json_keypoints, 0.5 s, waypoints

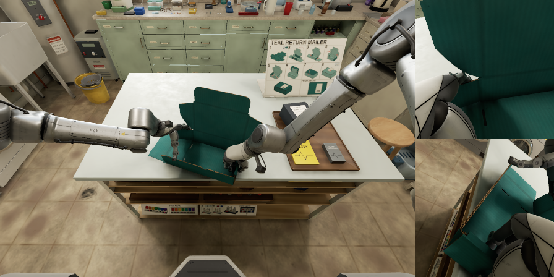R 493 -116 822, 1 -21 -98, 33 92 -20, 9, tips 17 38 132, 25 63 134, 6 64 133, -11 65 130. L 586 94 848, -31 -44 -84, -95 22 24, 104, tips 6 40 114, 25 -142 112, 7 -143 113, -11 -143 108. Base. Head 0 50. Camera 130 0 1451, 64 0 -77, 0 -100 0
{"right": {"points": [491.7, -90.6, 939.3, 488.5, -129.7, 825.0, 498.1, -102.9, 819.2], "thumb": [16.7, 38.1, 132.1], "index": [25.2, 62.7, 133.6], "middle": [5.9, 64.0, 132.6], "ring": [-11.0, 65.2, 129.9]}, "left": {"points": [623.9, 146.0, 948.9, 527.8, 107.2, 862.5, 644.9, 80.4, 832.8], "thumb": [5.7, 39.6, 114.3], "index": [24.6, -142.3, 111.7], "middle": [6.6, -142.7, 112.6], "ring": [-11.3, -143.2, 107.7]}, "base": [0.0, 0.0, 0.000], "head": [0.000, 0.874]}

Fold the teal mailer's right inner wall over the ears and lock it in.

{"right": {"points": [490.9, -95.5, 945.0, 489.9, -129.2, 828.8, 500.2, -100.2, 824.5], "thumb": [17.0, 38.7, 131.9], "index": [25.1, 63.8, 133.5], "middle": [6.0, 65.9, 132.7], "ring": [-11.0, 67.2, 129.9]}, "left": {"points": [622.2, 148.5, 940.9, 529.5, 108.4, 851.4, 647.4, 81.2, 826.7], "thumb": [7.7, 23.6, 126.3], "index": [24.1, -141.7, 111.8], "middle": [6.7, -142.2, 112.5], "ring": [-11.3, -143.6, 108.3]}, "base": [0.1, 0.1, 0.001]}
